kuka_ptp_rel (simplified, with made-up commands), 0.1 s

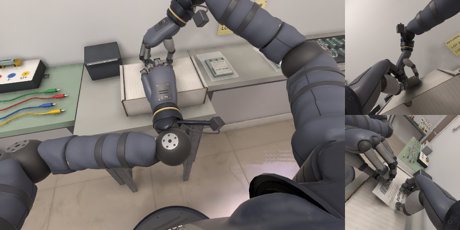R joints 76 47 -59 93 102 -81 -34, 539 -170 90, 0 0 -100, 20 98 0, 32, tips 14 23 124, 21 70 125, 3 71 125, -13 71 122, -28 73 109. L joints 63 -2 -92 115 -34 -101 80, 465 -154 113, 84 -20 -50, -49 9 -87, 6, tips 15 -38 124, 21 -58 125, 4 -59 125, -12 -54 121, -28 -56 109. Torso joints 521. Base. Head -24 53. Camera 117 -30 424, 55 -24 -80, -40 -92 0

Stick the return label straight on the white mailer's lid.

R: GRIP(33.5)
R: SET_thumb({thumb_x 1.0, thumb_y 0.0, thumb_z 1.0})
L: GRIP(31.9)
L: SET_thumb({thumb_x 0.5, thumb_y 3.5, thumb_z -0.5})
